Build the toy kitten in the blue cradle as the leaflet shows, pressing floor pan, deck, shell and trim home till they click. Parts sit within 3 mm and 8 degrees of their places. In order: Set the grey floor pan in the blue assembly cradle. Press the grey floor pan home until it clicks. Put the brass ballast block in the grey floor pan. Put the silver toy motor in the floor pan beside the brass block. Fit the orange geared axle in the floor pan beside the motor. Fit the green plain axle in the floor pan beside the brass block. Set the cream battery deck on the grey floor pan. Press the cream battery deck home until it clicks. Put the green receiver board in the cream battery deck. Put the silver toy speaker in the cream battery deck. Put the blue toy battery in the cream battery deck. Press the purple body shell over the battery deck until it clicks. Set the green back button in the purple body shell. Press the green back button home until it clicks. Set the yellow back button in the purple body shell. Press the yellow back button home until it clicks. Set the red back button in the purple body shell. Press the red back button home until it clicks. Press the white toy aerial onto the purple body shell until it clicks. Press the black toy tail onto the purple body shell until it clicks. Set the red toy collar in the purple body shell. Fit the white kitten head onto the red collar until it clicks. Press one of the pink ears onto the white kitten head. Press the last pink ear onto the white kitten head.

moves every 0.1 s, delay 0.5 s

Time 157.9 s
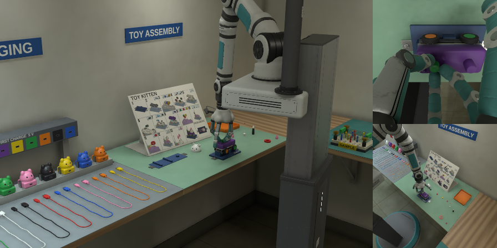C518 R542687763500600500599500490014t500486646i589471645m508512646r490513646l411471645e550524743

R501494499i513496492l487496492
Ri516495490l482494489
Rl484495490
R500499500i511497492r500501501l489496491
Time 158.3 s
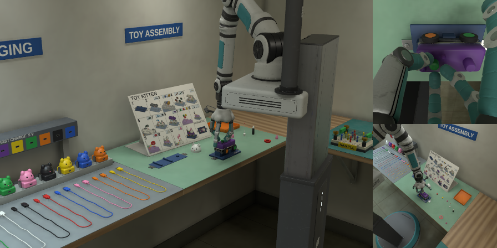C518 R542685763500600500599500490017t500483646i589471645m509513647r490514646l411471645e550523743

Rt500500501i508497493l494498494
Rt500502501i507497494m498497500r502498500l495499496
R501499499t500504501i505498496m497496500r503495500
Rt500505500m497496500
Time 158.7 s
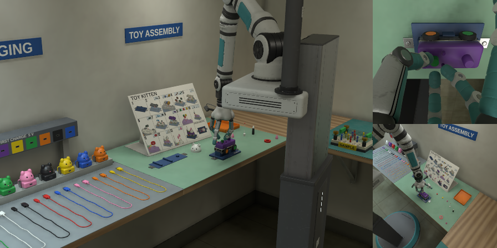C518 R542684763500600500599500490018t500483646i603467637m510514647r490513646l394466635e551521742

Rt500506500m497495500r503495500l497499497
Rt500506499m497495499r504495499
Rt500506500m496495500r504494501l498499498
Rt500506500m495494502r505494502
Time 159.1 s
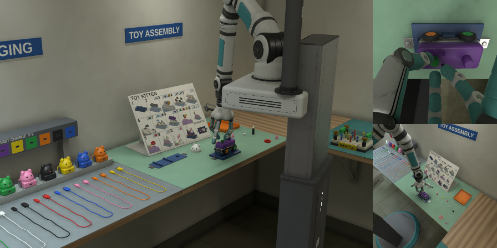C518 R542684763500600500599500490016t500484647i611464630m509513647r491513647l391465633e551521742

Rt500501499
R500501499t500505497i499501501m494494495r507493497l499500499
R499504499t500509494i496502504m491491492r509490494l503501502
R498507499t500510495i493502506m492492493l507502506
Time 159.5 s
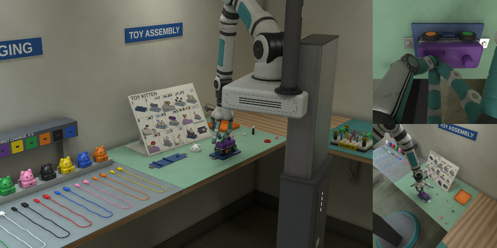C518 R542684763500600500599500490004t500491647i613463629m507508647r494507647l390465632e551521742

R497510499t500505498m494496497r506495497l507502506
R497510500i495502504l502500502
Rt500504498i496501503m494496497r505496497l499499499
R498507500i496501503l498499498
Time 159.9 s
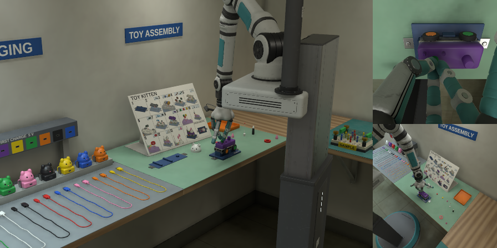C518 R542684763500600500599500490000t500493647i612464630m506505650r494504650l389464631e550522742

R498502500t500504497i497501502
R498496500m495496496l497499498
R499491499t500504497i499501501
R500490499t500504498i499500500r504498498
